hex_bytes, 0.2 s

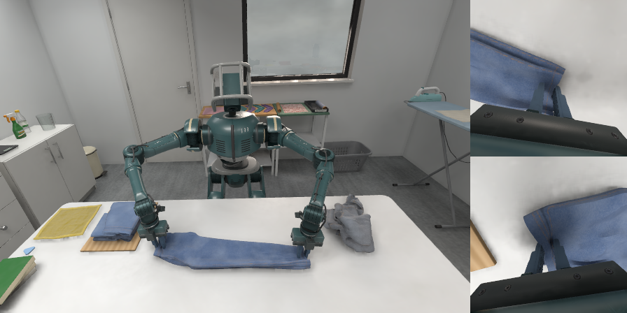R -350 786 705, 11 99 0, 99 -11 -2, 20. L 236 787 642, -10 99 0, 99 10 -1, 18. Base. Camera 803, -2 46 89, 100 4 0

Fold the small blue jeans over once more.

7FB8147FC80B8137E9DD68047F07FC7F181E7FBE26800800800
